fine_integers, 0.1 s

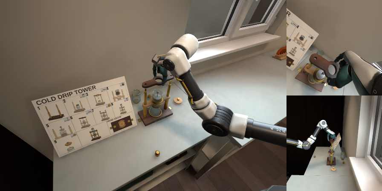R 591 -452 283, 0 0 -100, 68 -74 0, 37, tips 15 13 124, 15 84 126, 7 45 62, -10 43 56, -22 42 51. Base. Camera 535 63 662, 19 -70 -69, -96 -27 1
59104,-45238,28298,29265,11418,-81,3658,1528,1294,12444,1511,8392,12555,669,4513,6228,-1005,4328,5588,-2175,4157,5134,0,0,0

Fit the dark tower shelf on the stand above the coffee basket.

58976,-45298,27463,29314,11335,-64,2106,1710,3722,12029,1708,6004,12244,672,4430,6285,-1018,4358,5563,-2105,4069,5215,0,3,-2
